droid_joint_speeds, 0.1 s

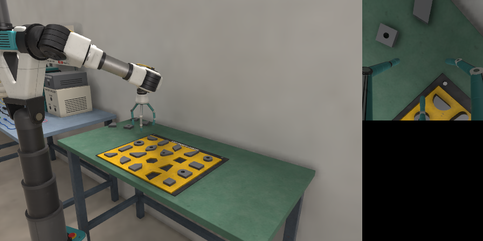R joints 55 43 -64 75 -113 84 -55, 571 -248 52, -1 2 -100, -13 -99 -2, 132, tips 0 -73 200, 62 37 200, -63 36 200. Torso joints 516. Base. Camera -748 -984 572, 89 33 -31, 34 -94 0

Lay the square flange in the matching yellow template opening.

[0.14, -0.57, -0.08, -0.51, -0.12, -0.03, -0.04, 0.24, 0.000, 0.000, 0.000, 0.000, 0.000, 0.000, 0.000, 0.000, 0.000, 0.000, 0.000, 0.000, 0.00]
